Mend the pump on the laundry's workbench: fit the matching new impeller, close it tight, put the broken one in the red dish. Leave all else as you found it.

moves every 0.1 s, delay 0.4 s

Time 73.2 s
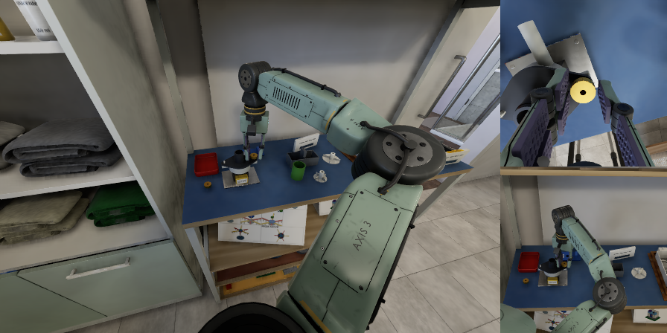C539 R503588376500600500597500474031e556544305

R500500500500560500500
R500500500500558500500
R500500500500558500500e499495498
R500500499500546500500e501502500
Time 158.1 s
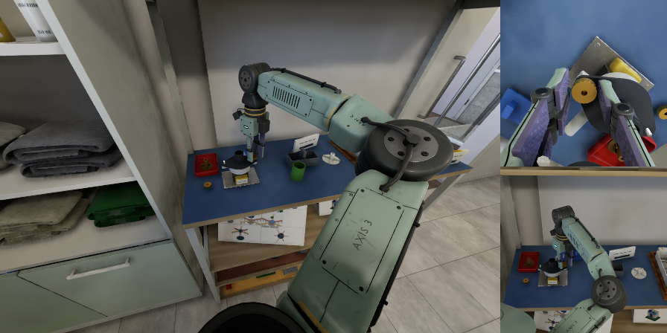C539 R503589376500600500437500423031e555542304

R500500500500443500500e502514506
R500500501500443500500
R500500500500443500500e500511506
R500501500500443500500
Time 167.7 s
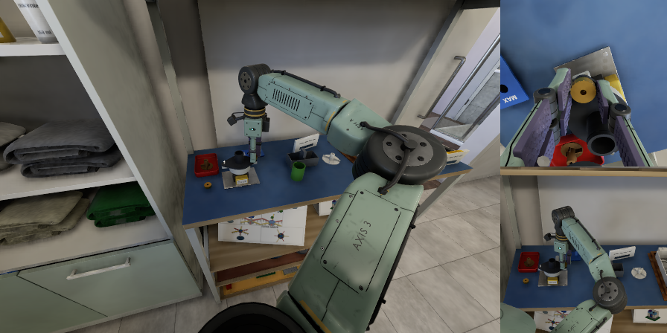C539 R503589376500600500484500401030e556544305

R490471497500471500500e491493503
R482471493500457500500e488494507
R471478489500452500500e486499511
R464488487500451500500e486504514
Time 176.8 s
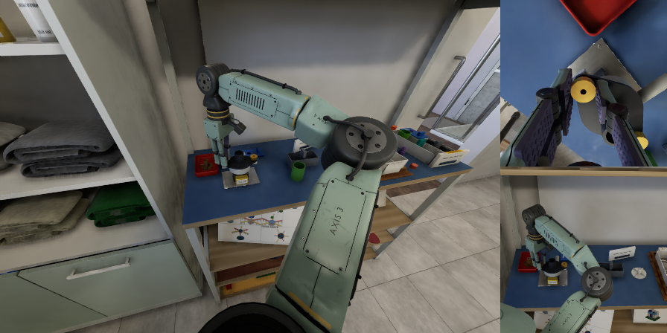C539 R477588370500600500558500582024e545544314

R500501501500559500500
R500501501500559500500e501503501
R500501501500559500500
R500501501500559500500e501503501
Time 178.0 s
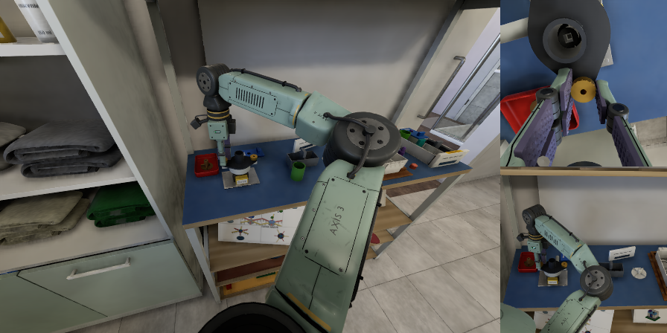C539 R477588371500600500486500401024e545542313

hold
R501501500500500500510
R501501500500500500507
hold
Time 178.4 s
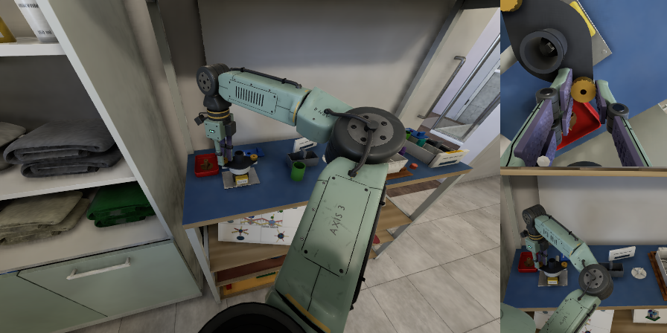C539 R477588371500600500459500409024e545540312

hold
R499499500500486500500
R499499500500463500500e501509505
R499500500500447500500
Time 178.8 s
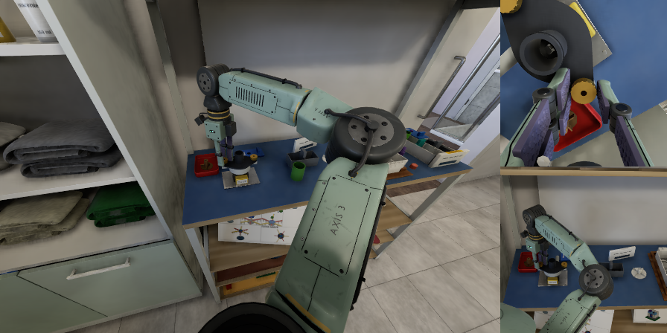C539 R477589370500600500459500409028e545540312

R500500500500442500500e501516508
R500500500500443500500
R500500500500442500500e501515507
R500500500500441500500
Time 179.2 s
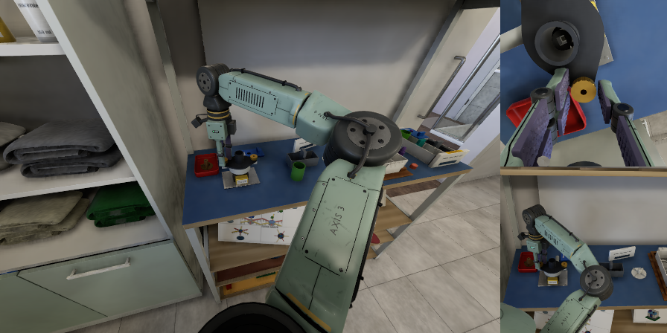C539 R477588370500600500495500400031e545542313

R500500500500442500500e500514506
R500500500500442500500
R500500500500442500500e499501501
R500500500500441500500e500497499
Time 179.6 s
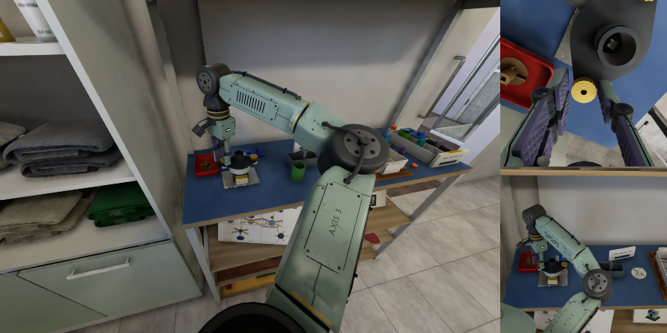C539 R477588370500600500566500425031e546549316

R500500500501442500500e500500500
R499501500501441500500e500500500
R500500500500442500500e499503502
R500499500500441500500e500497499
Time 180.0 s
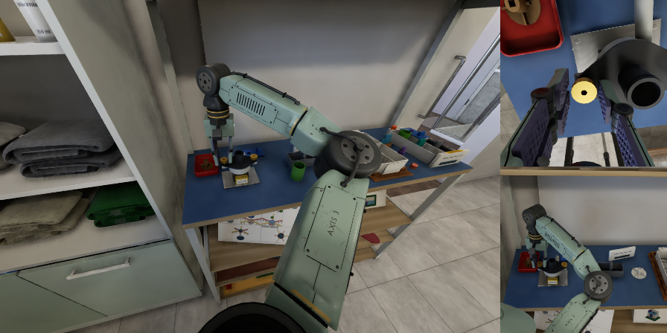C539 R477588370500600499600500504031e546553318

R500500500500441500500e500497499
R500500500500442500500e500502501
R500500500500441500500e500498499
R500500500500442500500
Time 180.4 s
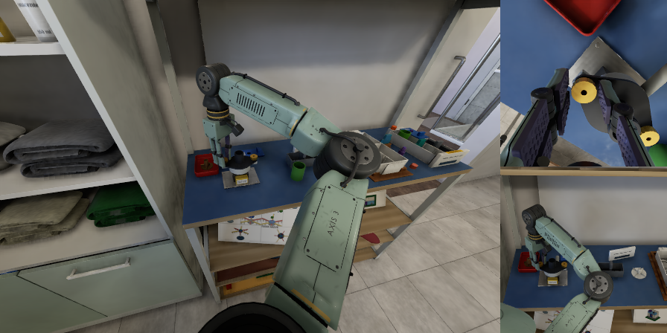C539 R477588371500600500551500586031e546554318

R500500500500443500500e500500500
R500501500500441500500e501497498
R500500500501443500500e500502501
R500500500500442500500e500499499
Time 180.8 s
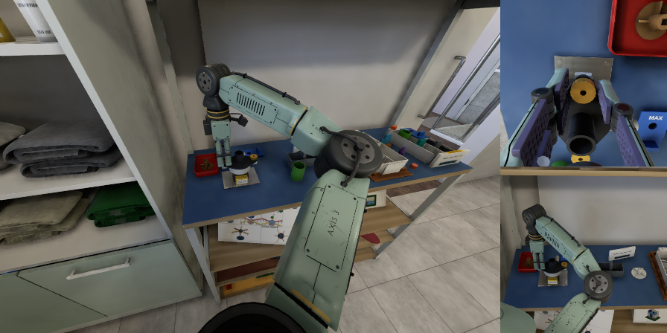C539 R477588370500600500466500594031e546553318

R500500500500442500500e500500500
R500499500500441500500e500507503
R500500500500442500500e500503501
R500501500500449500500e501497498
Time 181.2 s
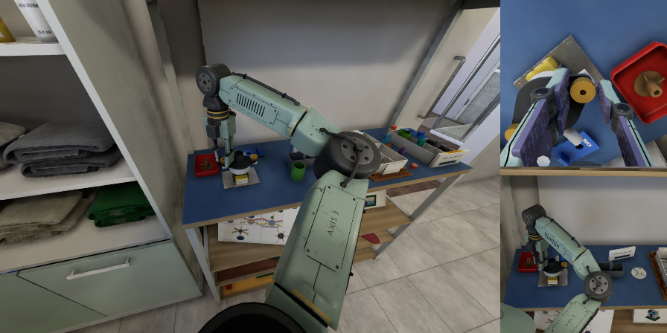C539 R477588371500600500406500533031e546554318

R501500500500465500500
R501499500500478500489
R500500500500491500500
hold
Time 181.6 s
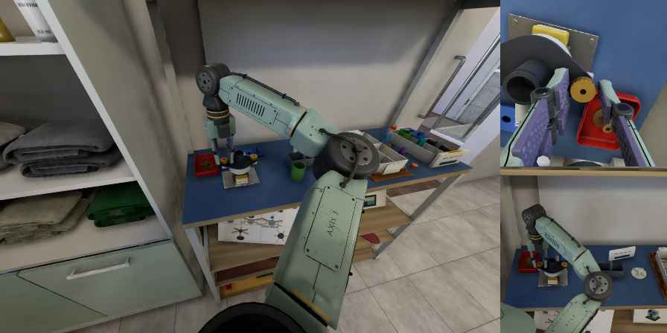C539 R477588371500600500414500449031e545554319

hold
hold
R500500501500500500494
R500500501500513500500e500494498
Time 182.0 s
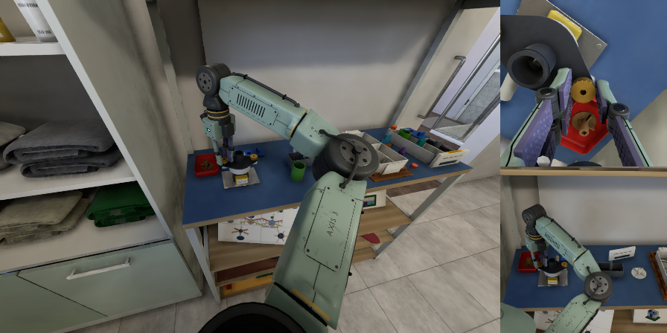C539 R477588370500600500431500427025e546555319

R500500501500537500500
R500500500500554500500e500486494
R500500500500560500500
R500500500500560500500e500483492
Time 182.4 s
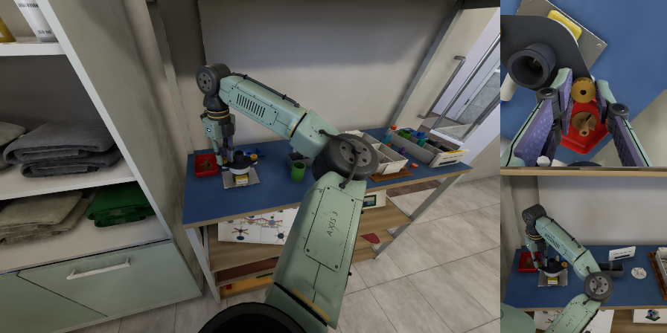C539 R477588370500600500430500429024e546555319

R500500500500558500500
R501500500500558500500
R500500500500558500500
R500500500500559500500
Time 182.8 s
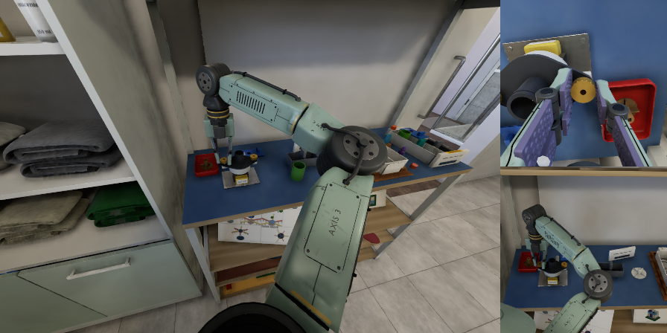C539 R477588370500600500400500500024e546550317

R500500500500559500500e500501501
R500500500500558500500
R500500500500558500500e500503501
R500500500500559500500
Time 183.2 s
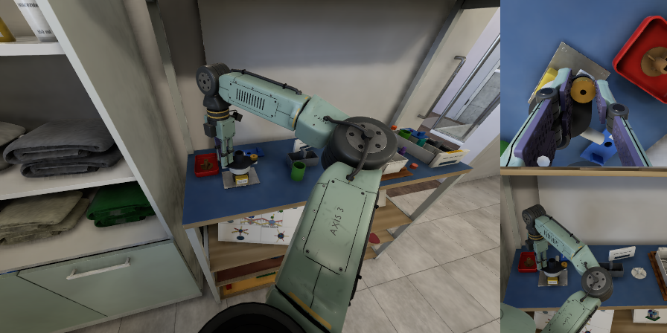C539 R477588371500600500438500578024e545545314

R500500500500559500500e500502501
R500500500500560500500
R500500500500559500500e500500500
R500500500500558500500
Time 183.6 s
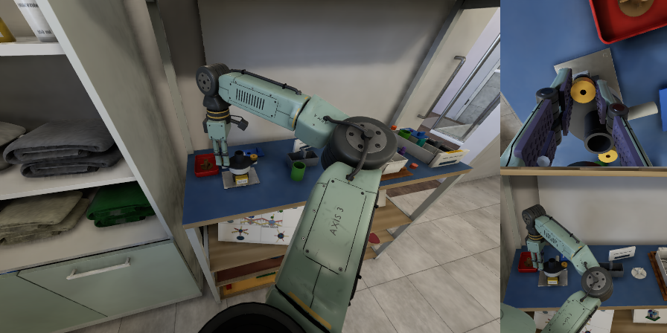C539 R477588371500600500521500598024e545544314

R500500500500559500500e500501501
R500500500500558500500
R500500500500559500500e500502501
R500500500500559500500
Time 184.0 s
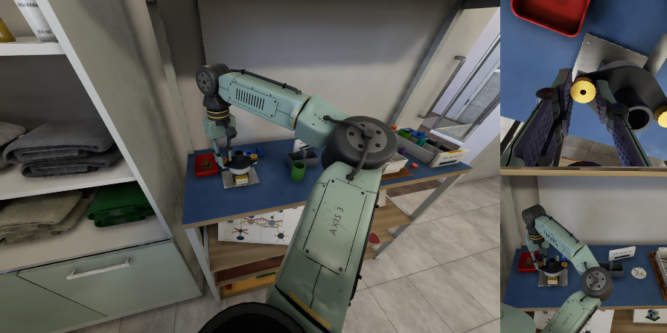C539 R477588371500600500590500544024e545544314

R500500500500558500500e500502501
R500500500500559500500
R500500500500559500500e501503501
R500500500500559500500
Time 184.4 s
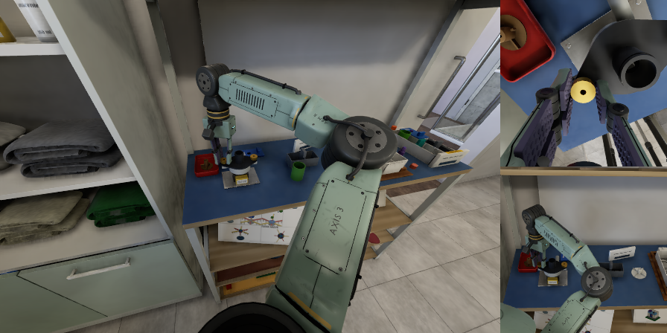C539 R477588370500600500591500459024e545544314

R500500501500560500500
R500500501500550500500
R500500501500537500500
R500500501500522500500
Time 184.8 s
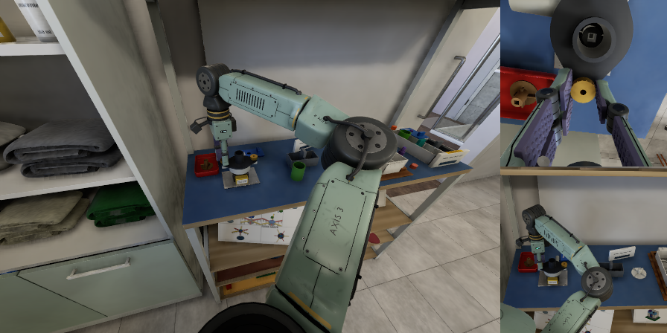C539 R477588370500600500524500403024e545545314

R500500501500509500500
hold
hold
R500500501500500500510
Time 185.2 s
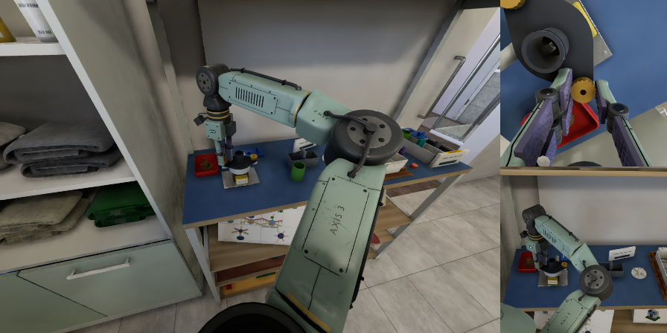C539 R477588370500600500459500409024e545541313

R500500501500500500507
hold
hold
R500500499500486500500
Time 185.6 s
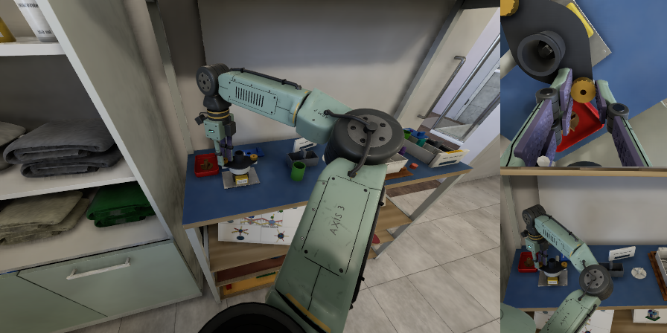C539 R477588370500600500456500410024e545540312

R500500499500463500500e502510505
R500501500500448500500
R499501500500442500500e502517508
R499500500500441500500
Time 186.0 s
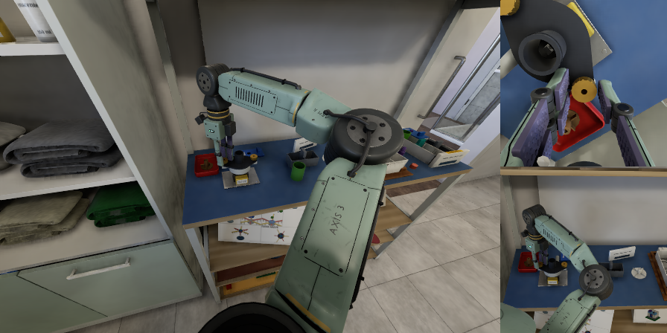C539 R477588371500600500458500409031e545540312

R500499500500440500500e500515507
R500500500500441500500
R500501500500442500500e500514506
R500501500500441500500e500505502
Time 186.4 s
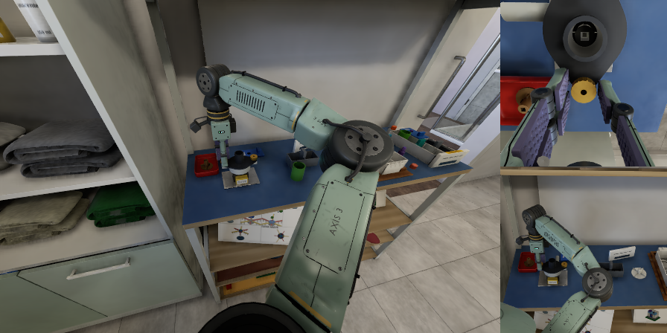C539 R477589370500600500534500406031e546547315

R500500500500441500500e500498499
R500499500500440500500
R500500500500441500500e500498499
R500501500500441500500e501497498
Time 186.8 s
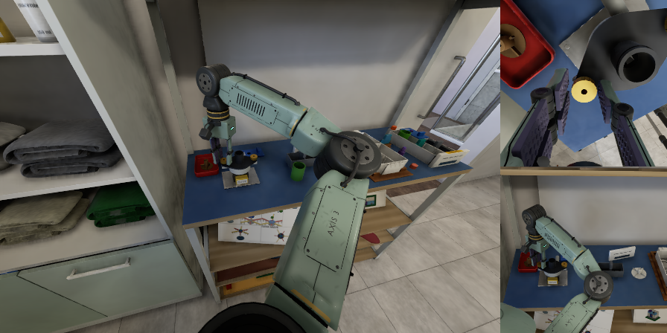C539 R477589370500600500595500467031e546553318

R500499500501443500500e500500500
R500500500500441500500e500498499
R500500500500441500500
R500500500500441500500e500499500
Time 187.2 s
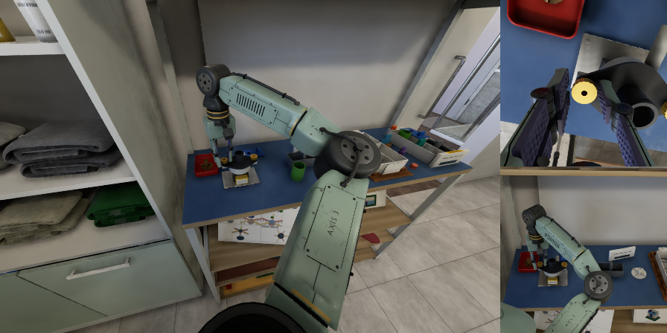C539 R477588370500600500584500554031e546553318

R500501500500442500500e500496499
R500500500500441500500e500501500
R500500500500442500500e500499499
R500500500500441500500e500501500
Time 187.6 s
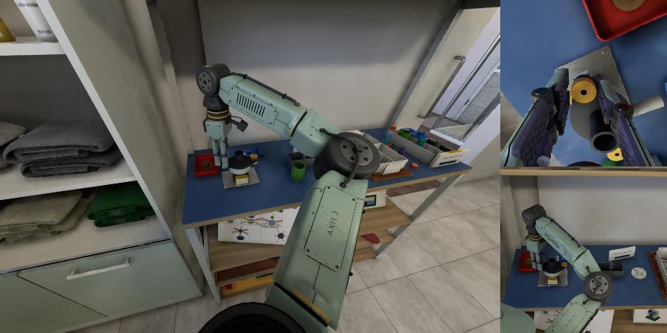C539 R477588370500600500511500599031e546554319

R500499500500441500500e501499499
R500500500500441500500e501499499
R500500500500442500500e500503501
R500500500500441500500e501499499
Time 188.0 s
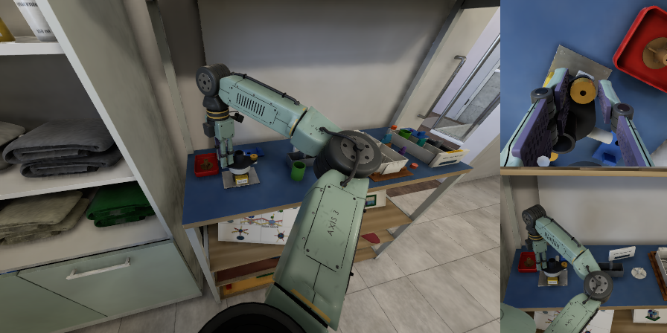C539 R477588370500600500438500578031e546553318

R500500500500441500500e500500500
R501499500500449500500
R500500500500464500500e500508503
R500501500500478500488
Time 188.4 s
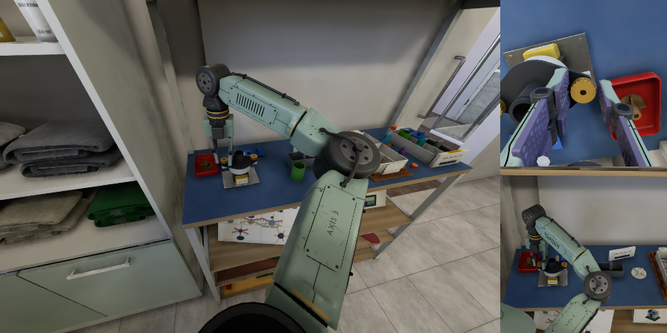C539 R477588370500600500401500490031e546554319

R500500500500491500500
hold
hold
hold
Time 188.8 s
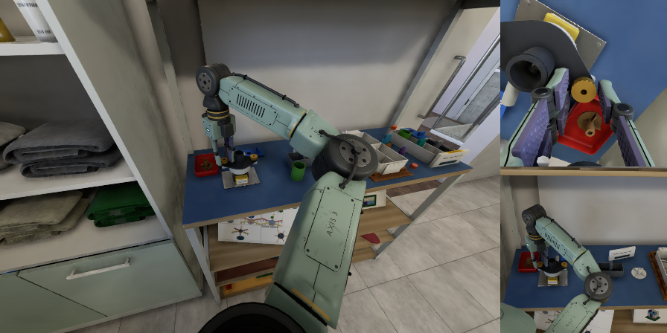C539 R477588370500600500428500430031e545555319

hold
R500500500500514500494
R500500500500537500500e501489495
R500500500500553500500
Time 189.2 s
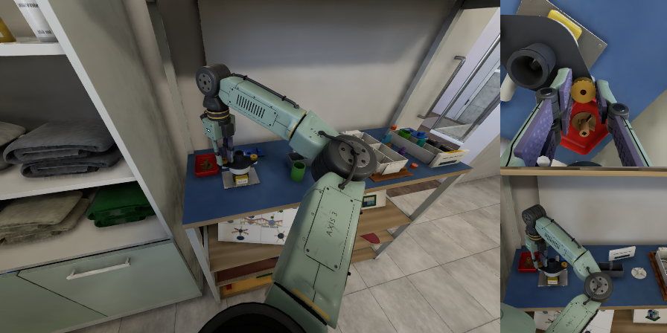C539 R477588370500600500431500427024e545556319

R500500500500558500500e501485493
R500500500500558500500
R500500500500559500500e500485493
R500500500500558500500e499482492
